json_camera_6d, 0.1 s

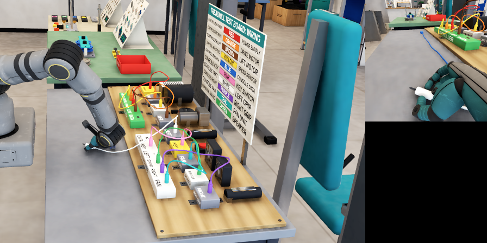R -326 89 1659, -72 52 46, 32 -34 88, 9, tips 15 24 91, 15 54 92, 6 37 62. Base. Camera 1542, 7 -92 -38
{"arm": {"position": [-0.326, 0.089, 1.659], "rotation": [-0.617, -0.783, -0.078, 0.321, -0.340, 0.884], "gripper": 0.009, "thumb": [0.015, 0.024, 0.091], "index": [0.015, 0.054, 0.092], "middle": [0.006, 0.037, 0.062]}, "base": [0.000, 0.000, 0.000]}

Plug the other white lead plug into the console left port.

{"arm": {"position": [-0.327, 0.092, 1.660], "rotation": [-0.618, -0.783, -0.076, 0.321, -0.340, 0.884], "gripper": 0.002, "thumb": [0.015, 0.028, 0.091], "index": [0.016, 0.049, 0.092], "middle": [0.005, 0.037, 0.062]}, "base": [0.000, 0.000, 0.000]}
